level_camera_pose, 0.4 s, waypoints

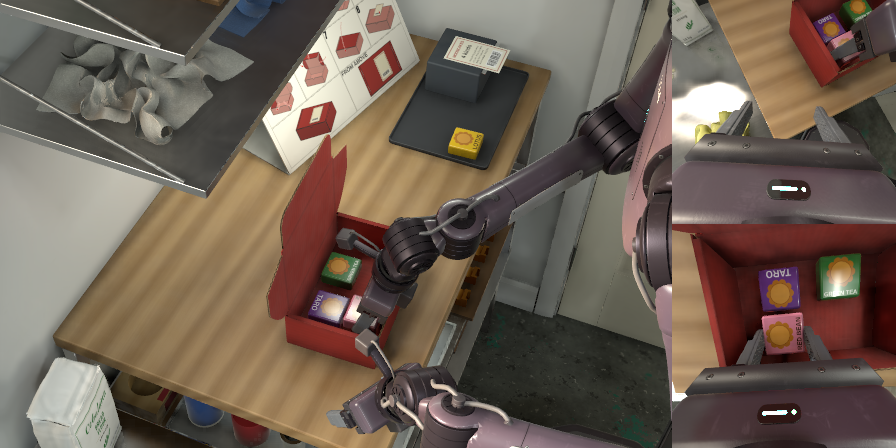R 48 1274 917, -28 95 13, 35 -2 94, 55. L 36 1220 723, -35 82 46, 80 1 59, 89. Base. Camera 2135, 0 76 66, 100 0 0
R512818479472595513535498594055 L509805431465582546580501559089 B500500500

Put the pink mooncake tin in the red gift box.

R511822480472595513535498594070
